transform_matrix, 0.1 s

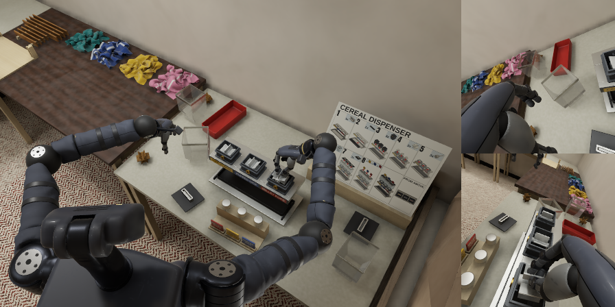R 586 -356 254, -21 20 -96, 58 82 4, 0, tips 15 39 124, 24 50 125, 7 53 125, -10 43 56, -22 42 51. L 651 69 308, 0 1 -100, -100 3 0, 77, tips 15 -1 124, 24 -92 126, 6 -93 126, -10 -40 66, -22 -39 59. Base. Camera -195 -320 1337, 61 11 -78, 12 -99 -5
right matrix: -0.788 0.577 -0.215 0.586 0.544 0.816 0.196 -0.356 0.288 0.038 -0.957 0.254; gripper: 0.000; thumb: 0.015 0.039 0.124; index: 0.024 0.050 0.125; middle: 0.007 0.053 0.125; ring: -0.010 0.043 0.056; little: -0.022 0.042 0.051
left matrix: -0.034 -0.999 0.004 0.651 -0.999 0.034 0.005 0.069 -0.005 -0.004 -1.000 0.308; gripper: 0.077; thumb: 0.015 -0.001 0.124; index: 0.024 -0.092 0.126; middle: 0.006 -0.093 0.126; ring: -0.010 -0.040 0.066; little: -0.022 -0.039 0.059
base: 0.000 0.000 0.000

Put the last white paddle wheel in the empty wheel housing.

right matrix: -0.788 0.576 -0.216 0.586 0.543 0.816 0.196 -0.356 0.289 0.037 -0.957 0.251; thumb: 0.017 0.054 0.118; index: 0.022 0.042 0.121; middle: 0.005 0.046 0.121
left middle: 0.006 -0.093 0.125; ring: -0.010 -0.041 0.065; little: -0.021 -0.039 0.059
